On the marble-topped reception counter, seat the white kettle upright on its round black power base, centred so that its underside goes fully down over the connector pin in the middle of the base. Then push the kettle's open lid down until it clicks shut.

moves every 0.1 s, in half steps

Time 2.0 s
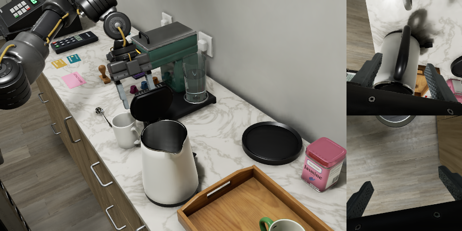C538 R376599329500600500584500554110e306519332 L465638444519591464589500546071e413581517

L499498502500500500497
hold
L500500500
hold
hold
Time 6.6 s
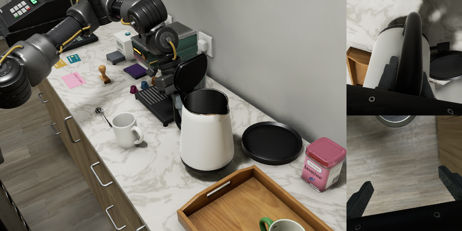C538 R376599329500600500584500554110e306519331 L500651446526591469575501566024e436588508

L585488546495474494500
L589488537495472494500
L592488526496468495500
L591488513496466495500
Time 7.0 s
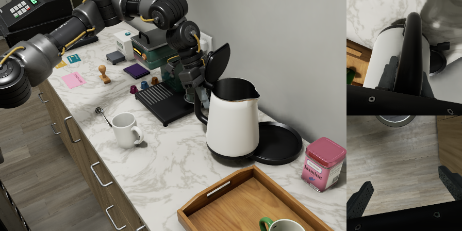C538 R376599330500600500584500554110e306518331 L518651454532591475560501580024e443587503

L586490503496466495500
L582486492496468492500
L573484488496470492500e548510453
L562484485496474492500e540506457
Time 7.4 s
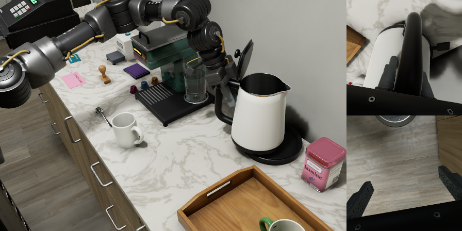C538 R377599330500600500584500554110e306519332 L534651454537591483541500591024e454590493

L548486488496480492500e533504464
L537484490496484492500e524500473
L522484493e512498487
L508484496e501494498
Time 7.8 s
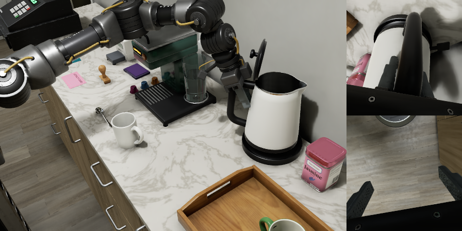C538 R377599329500600500584500554110e306519332 L543652453538592487530501595024e460592486

Le495494504
L496484499499498492500
hold
L498484499499500492500
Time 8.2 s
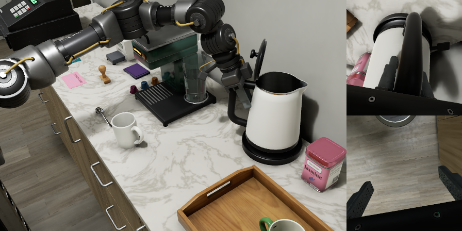C538 R377599329500600500584500554110e306519332 L543652453539591487529501596024e460591486

L500484497499502492500
hold
hold
hold
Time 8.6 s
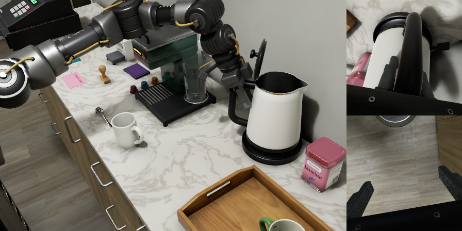C538 R377599329500600500584500554110e306519332 L543652453540591487530500595024e460591487

L497484498499500492500
L497490498
L495498497
L493506495
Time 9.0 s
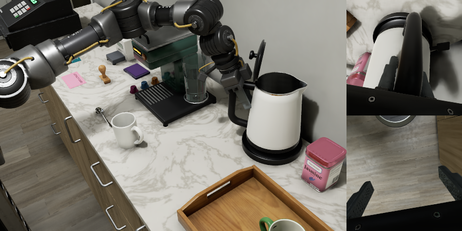C538 R377599329500600500584500554110e306519332 L543653453541591487530500595024e459591487

L495506494
L498504496
L497502498499500494500
L497498500
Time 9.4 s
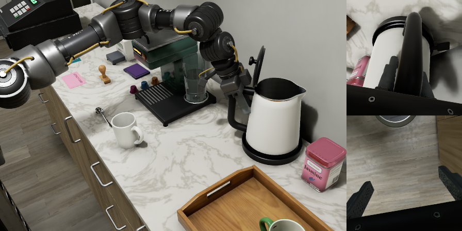C538 R377599329500600500584500554110e306519332 L542656452540591487530500595024e459592487

L496494499
hold
L498494499
hold
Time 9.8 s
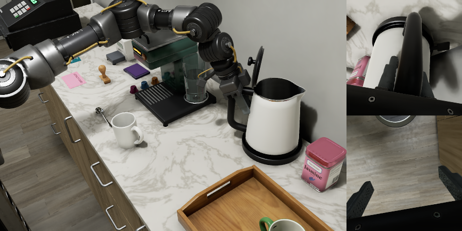C538 R376599329500600500584500554110e306519332 L542657452541590487530500595024e459592488

L501502498500500503520
hold
hold
hold
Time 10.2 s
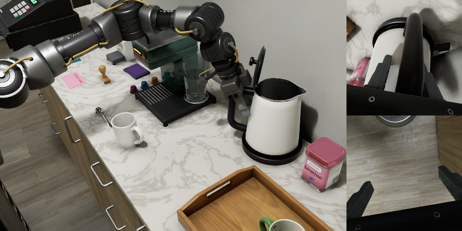C538 R376599329500600500584500554110e306519332 L542657452539591488530500595044e460592486

L499498502500500497500
L492482504499500494500
L484462506497500490500
L474436509494500484500
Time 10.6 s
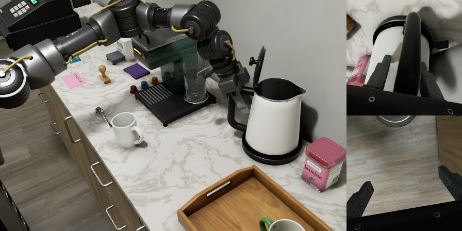C538 R376599329500600500584500554110e306519332 L541654452543590487530500596044e457590489

L469418510492500480500
L477400508490500476500
L492390504490500473500
L504390501491500471500
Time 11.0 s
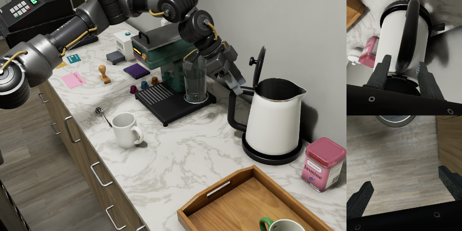C538 R376599329500600500584500554110e306519332 L537635454557581482529500596044e447583499

L510400497491500474500
L509422494493500478500
L507444497496500485500
L503470500
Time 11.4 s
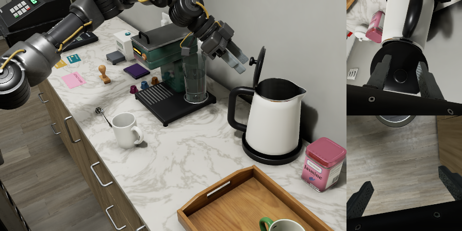C538 R376599329500600500584500554110e306519332 L538619453568570479529500596044e442581502

hold
hold
hold
L517500493
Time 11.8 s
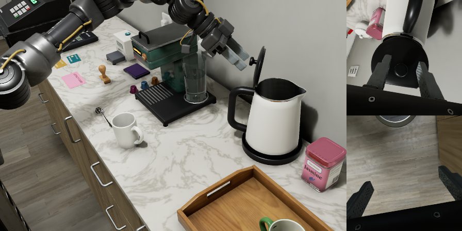C538 R376599329500600500584500554110e306519332 L539618454569570479529500596044e442581502

L535500488
L556502481
L565504478
L571508477
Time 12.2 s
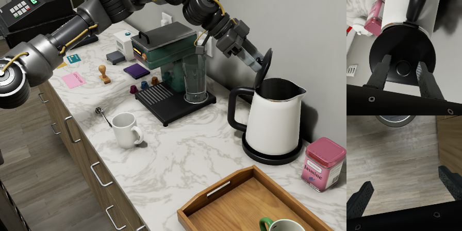C538 R376599329500600500584500554110e306519332 L550618450568570479530500596044e450582495

L568516477
L557532482500500497500
L545544485
L529548491
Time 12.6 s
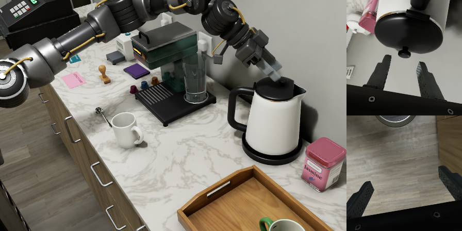C538 R376599329500600500584500554110e306519332 L561625447569570479530500595044e458587488

L513544495
L504534498
L500524500
L497512500
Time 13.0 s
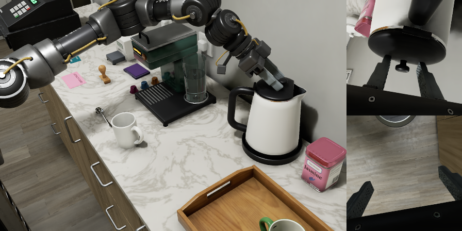C538 R376599329500600500584500554110e306519332 L562631446569569478530500596044e459589487

hold
L500506500
hold
hold
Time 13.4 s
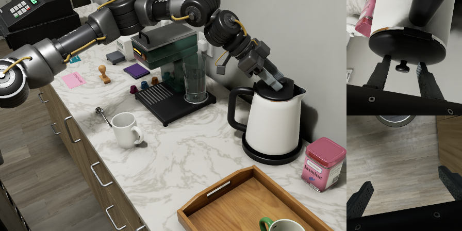C538 R376599329500600500584500554110e306519332 L562631446569569478530500596044e459589488

L496488502502500501506
L489468505502500501518
L480438508
L466420510500500500518
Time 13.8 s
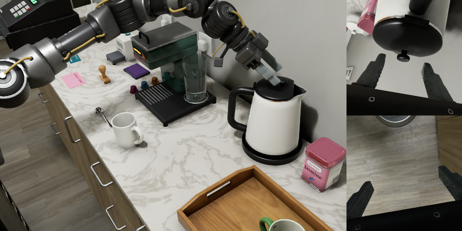C538 R376599329500600500584500554110e306519332 L559624447569569479530500596069e458587488

L450410516
L437410519500500500518
L436420521
L443430518500500503507
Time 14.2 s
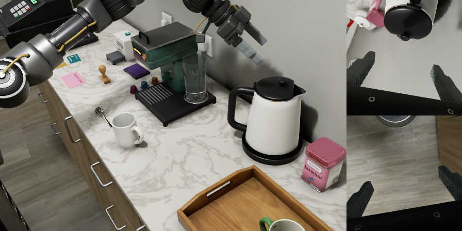C538 R376599329500600500584500554110e306519332 L548607451569569479529500596100e451580493

L456450513
L470464508e475468511
L483482503500502500500e481478509
hold
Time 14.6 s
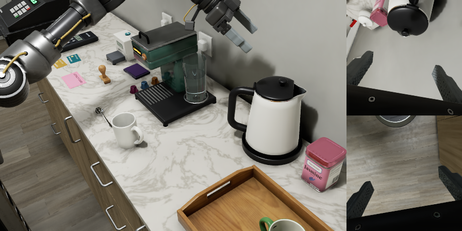C538 R376599329500600500584500554110e306519332 L542601452569570479530500595100e446573496

hold
hold
hold
hold
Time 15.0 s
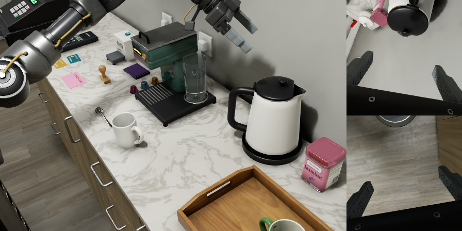C538 R376599329500600500584500554110e306519332 L542601452569570479530500595100e446573496

hold
hold
hold
hold
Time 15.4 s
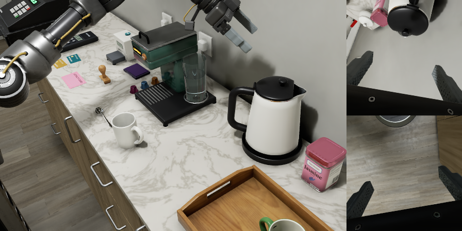C538 R376599329500600500584500554110e306519332 L542601452569569479530500595100e446573496

hold
hold
hold
hold
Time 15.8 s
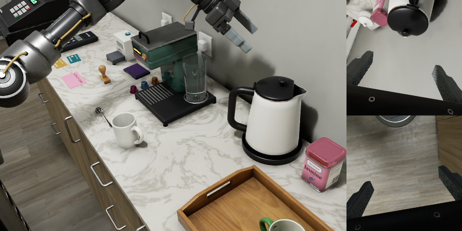C538 R376599329500600500584500554110e306519332 L542601452569570479530500595100e446573496

done
